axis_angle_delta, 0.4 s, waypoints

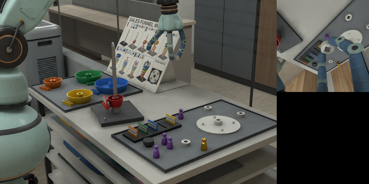R 560 -50 1005, 3 -8 -100, 28 -96 9, 87, tips 0 -111 126, 20 10 149, -19 9 149. Base. Camera -327 -1188 1389, 51 79 -34, 83 -55 -3

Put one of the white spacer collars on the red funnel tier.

position: -9.7 4.9 9.1; rotation: -0.01 0.02 -1.00 27.3; gripper: 7.2; thumb: 0.0 -0.1 0.0; index: -0.7 -0.2 -0.2; middle: 0.6 -0.1 -0.2
base: 0.0 0.0 0.0
